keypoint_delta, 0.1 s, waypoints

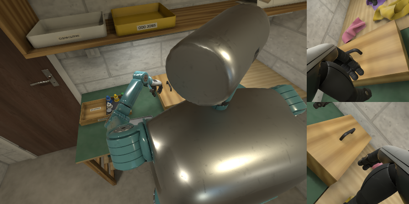R 242 656 643, 0 100 0, -37 0 93, 96, tips 15 -12 123, 21 106 124, 4 106 125. L -13 676 681, 0 100 0, -70 0 -72, 30, tips 15 -25 124, 21 -69 126, 4 -70 125. Base. Camera 1609, -4 75 66, 100 6 0

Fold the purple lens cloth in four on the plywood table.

R501500500500501500500501500t500500500i500500500m500500500 L501500500496499496502499503t499501500i500500500m500500500 B501396501
